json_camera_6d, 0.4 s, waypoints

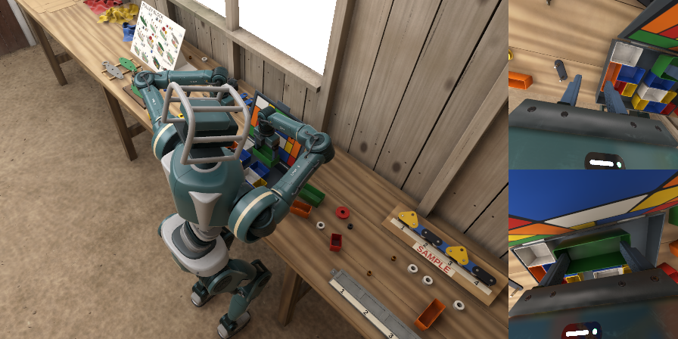R 50 -75 1590, 0 64 77, 68 57 -47, 93. L -135 -233 1615, -1 64 77, 67 57 -47, 42. Base. Camera 1274, 1 -64 -77
{"right": {"position": [0.050, -0.075, 1.590], "rotation": [0.737, -0.518, 0.434, 0.676, 0.566, -0.473], "gripper": 0.093}, "left": {"position": [-0.135, -0.233, 1.615], "rotation": [0.741, -0.516, 0.430, 0.672, 0.574, -0.468], "gripper": 0.042}, "base": [0.000, 0.000, 0.000]}

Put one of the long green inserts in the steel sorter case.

{"right": {"position": [0.050, -0.067, 1.599], "rotation": [0.738, -0.518, 0.434, 0.675, 0.566, -0.473], "gripper": 0.097}, "left": {"position": [-0.135, -0.233, 1.615], "rotation": [0.741, -0.516, 0.430, 0.672, 0.574, -0.468], "gripper": 0.042}, "base": [0.000, 0.000, 0.000]}
